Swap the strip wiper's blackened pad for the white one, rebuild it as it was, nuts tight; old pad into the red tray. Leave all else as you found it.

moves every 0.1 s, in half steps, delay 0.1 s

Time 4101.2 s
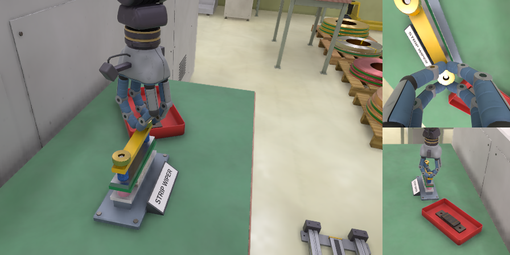C533 R483577376500600500429500570000t519494646i518507646m482507645r482492646e537457324

R500496500498620500500
R500496500498620500500
R500498500500618498500
R500498500500618500500
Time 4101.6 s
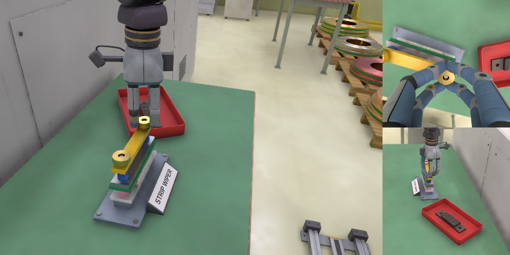C533 R483577376500600500504500600000t519494646i518507646m482507645r482492646e537457324

R500496498500618500500
R500496498500620500500
R500498500498620500500
R500498500498618500500
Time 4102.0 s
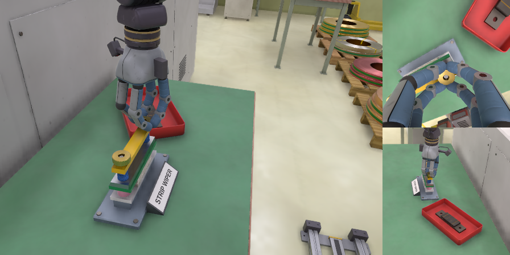C533 R483577376500600500569500572000t519494645i518507646m482507645r482492646e537457324

R500496500500618500500
R500496500500618500500
R500496500500616500500
R500496500500596500500
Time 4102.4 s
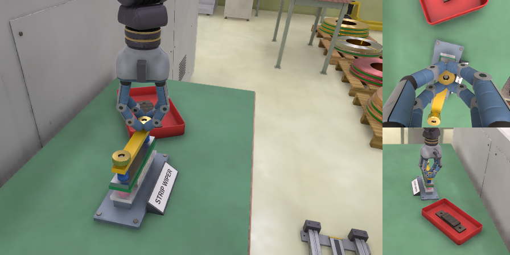C533 R483577376500600500599500488000t519493646i518507646m482507645r482492646e538457324

R500496500500574500500
R500496500500556500500
R500496500498544500500
R500496500500524500500
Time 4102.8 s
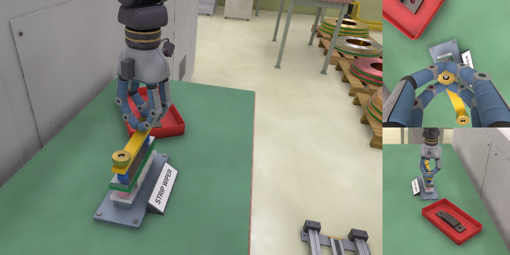C533 R483577376500600500587500450000t519493646i518506646m482508645r482493645e538457324

R500496500500510500500
hold
hold
R498496500500498500500m500483492
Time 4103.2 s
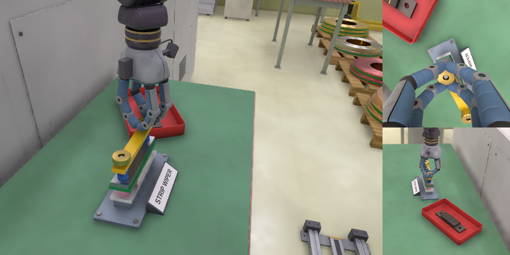C533 R483577376500600500583500444000t519493646i518506645m482508645r482493645e538457324

R498496500500496500500t499507497i500490495m500489495r500510495
R500496500500490500500t499497499i500503499m500501499r500498499
R500496500500482500500t499490501i500511501m500509501r500490501
R500498500500464500500t499489501i500512501m500510501r500488501
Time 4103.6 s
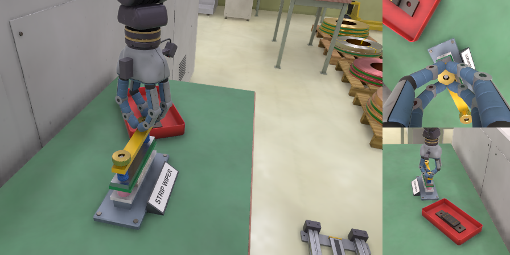C533 R483577376500600500587500450003t519490645i518509645m482510645r482490645e537457324

R500498500500446500500t499489501i500512501m500510501r500489501
R500500500500426500500t500496501m500505501r500494501
R500500500500414500500i500502500m500501500r500499500
R500500500502408500500i500499500
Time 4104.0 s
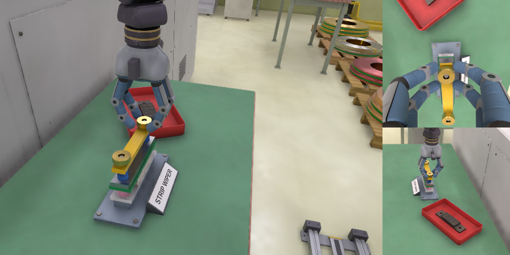C533 R483577376500600500599500488024t518480647i518520646m482519647r482481647e537457324

R500500500502406500500t500501500
R500500500500404500500
R500502500500412500500
R500500500500442502500
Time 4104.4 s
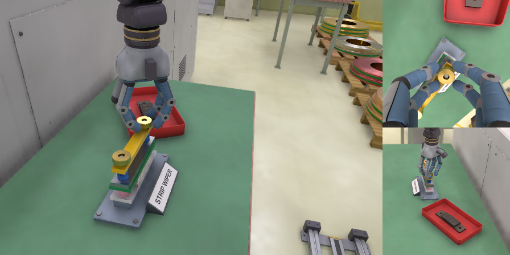C533 R483577376500600500582500557021t518481647i518518646m482519647r482481646e537457324

hold
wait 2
Rt500503499i500499500m500498500r500501500
Rt500506499i500495500m500495500r500505500
Rt500506500
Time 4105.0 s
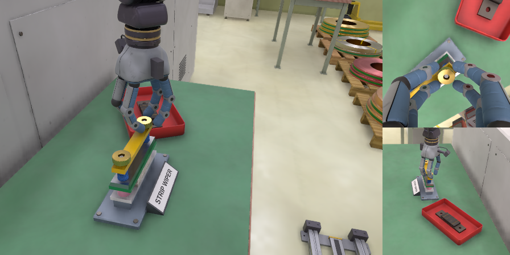C533 R483577376500600500576500565020t518482647i518518646m482518647r482481646e538457323

Rt500505500i500495500m500495500r500505500
Rt500504500i500495500m500495500r500505500
Rt500505500i500495500m500495500r500505500
Rt500505500i500495500m500499500r500505500
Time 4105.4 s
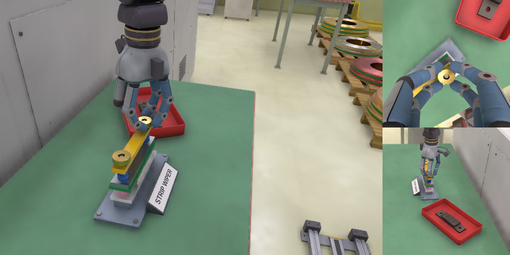C533 R483577376500600500576500565009t518488647i518513647m482513647r482487646e538457323

Rt500505500i500499500r500501500
Rt500502499i500498499m500497499r500502499
Rt500506497i500491496m500489496r500509496
Rt500511494i500483492m500482492r500516492
Rt500514493i500479490m500478490r500520490
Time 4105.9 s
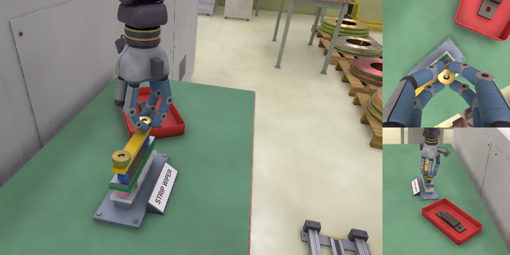C533 R483577376500600500576500565002t519492647i518510646m482510647r482490646e538457324

R500500500500504500500m500481491
R500500500500528500500t499507497i500487495m500488495r500513495
R500500500500548500500
R500500500500540500500
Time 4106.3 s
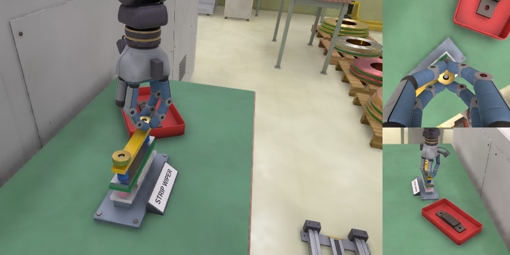C533 R483577376500600500583500556000t519494646i518507646m482508646r482492645e538457324

Rt499509495i500487493m500486493r500514493
Rt499511495i500486493m500484492r500515493
Rt499512494i500484491m500482491r500517492
R500500500500506500500
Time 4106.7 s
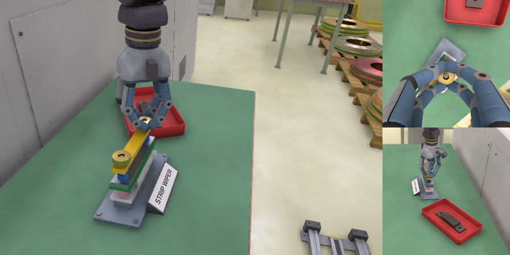C533 R483577376500600500589500545000t519494646i518506645m482508646r482493645e538457324

R500500500500524500500
R500500500500542500500
R500500500500552500500
R500500500500552500500
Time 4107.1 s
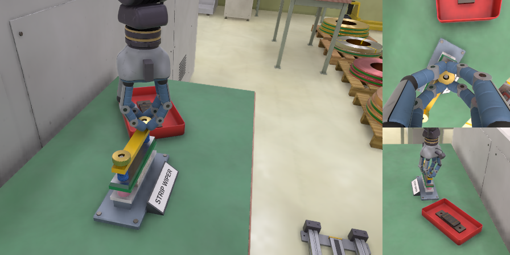C533 R483577376500600500597500523000t519494646i518506645m482508646r482493645e538457324

R500500500500534500500
hold
R500500500500504500500
hold
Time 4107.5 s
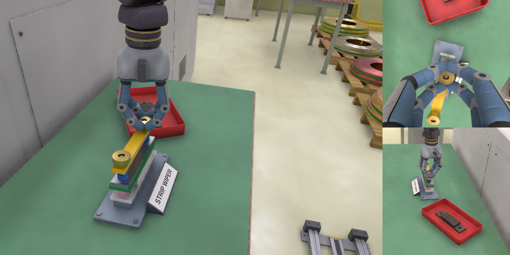C533 R483577376500600500600500509000t519494646i518506645m482508646r482493645e538457324

R500500500500506498500
R500500500500524498500
R500500500500544500500
R500500500500554500500
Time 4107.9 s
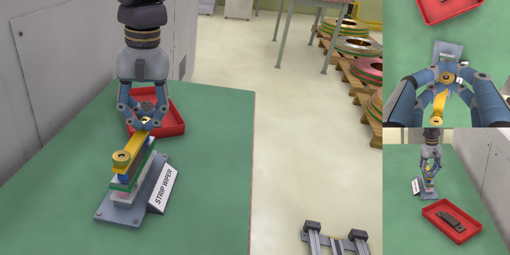C533 R483577376500600500600500499000t519494646i518506645m482508646r482493645e537457324

R500500500500552500500
R500500500500536500500
Ri500484492m500481491
hold
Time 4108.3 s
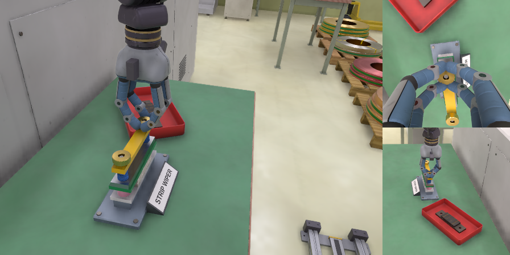C533 R483577376500600500596500471000t519494646i518506645m482508646r482494645e538457324

hold
R498498500500526500500t499512494r500517491
R498500500500544500500
R500500500500546500500
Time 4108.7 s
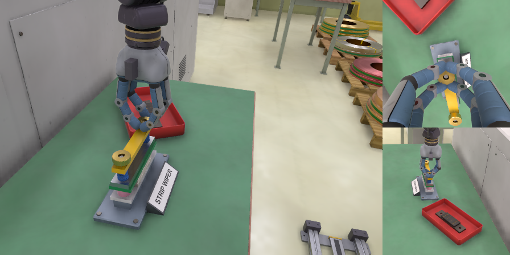C533 R483577376500600500593500463000t519494646i518506645m482508646r482494645e538457324

R500498500500536500500
R500498500500524500500
hold
hold
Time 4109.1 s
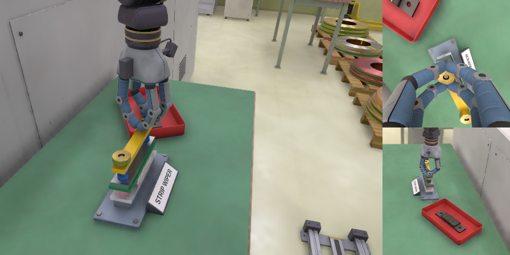C533 R483577376500600500584500446000t519494646i518505645m482508646r482494645e538457323

Rr500516492
Rt499504497i500492495m500489494r500508495
Rt499491500i500507500m500505499r500493500
Rt499482501i500518501m500515500r500482501
Rt499482502i500521502m500517501r500480502
Rt499486501i500524503m500516501r500477503
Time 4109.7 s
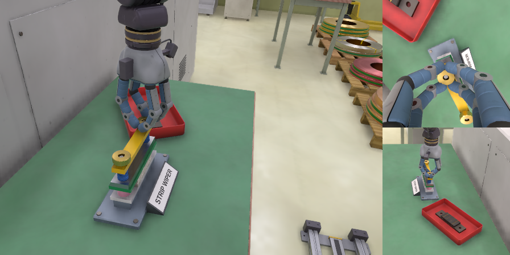C533 R483577376500600500584500446013t519483646i518512645m482516645r482487645e538457323

Rt500495500i500512501m500507501r500490501
R500502500t500499500i500503500m500502500r500498500
Ri500498500m500499500r500502500
hold
